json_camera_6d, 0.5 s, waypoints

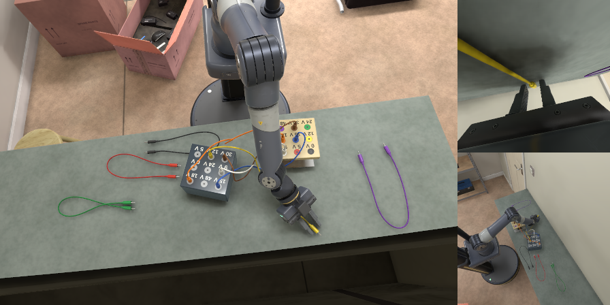R 260 228 915, 60 75 28, 73 -66 19, 26. Base. Camera 968, -8 -36 -93
{"arm": {"position": [0.260, 0.228, 0.915], "rotation": [-0.329, -0.087, 0.940, 0.725, -0.661, 0.192], "gripper": 0.026}, "base": [0.000, 0.000, 0.000]}

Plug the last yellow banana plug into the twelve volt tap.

{"arm": {"position": [0.260, 0.228, 0.917], "rotation": [-0.335, -0.084, 0.939, 0.726, -0.658, 0.200], "gripper": 0.000}, "base": [0.000, 0.000, 0.000]}
